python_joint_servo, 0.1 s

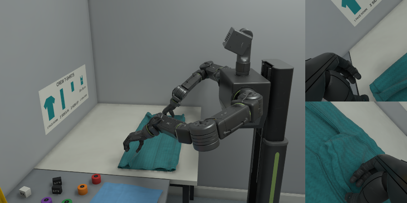R joints 57 85 -81 135 43 -65 74, 384 -315 34, -15 3 -99, 96 -22 -15, 21, tips 13 23 104, 17 56 105, 3 56 105, -11 56 102, -23 58 92. L joints 85 49 -100 113 31 -56 76, 573 141 101, 24 -4 -97, -96 16 -25, 30, tips 13 -18 104, 18 -60 106, 3 -61 105, -11 -61 103, -23 -63 92. Torso joints 652. Base. Camera 456 1356 775, 1 -94 -34, -100 -1 -3
right.servo_j([0.998, 1.489, -1.415, 2.355, 0.742, -1.138, 1.300])
right.gripper.move(0.021)
right.move_thumb(0.013, 0.023, 0.104)
right.move_index(0.017, 0.056, 0.105)
right.move_middle(0.003, 0.056, 0.105)
right.move_ring(-0.011, 0.056, 0.102)
right.move_little(-0.023, 0.058, 0.092)
left.servo_j([1.484, 0.858, -1.738, 1.976, 0.539, -0.985, 1.334])
left.gripper.move(0.030)
left.move_thumb(0.013, -0.018, 0.104)
left.move_index(0.018, -0.060, 0.106)
left.move_middle(0.003, -0.061, 0.105)
left.move_ring(-0.011, -0.061, 0.103)
left.move_little(-0.023, -0.063, 0.092)
torso.move(0.652)
base.move(0.000, 0.000, 0.000)

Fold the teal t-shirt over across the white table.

right.servo_j([1.005, 1.494, -1.408, 2.363, 0.756, -1.146, 1.295])
right.move_index(0.018, 0.055, 0.105)
right.move_middle(0.004, 0.056, 0.106)
left.servo_j([1.484, 0.858, -1.738, 1.976, 0.539, -0.986, 1.333])
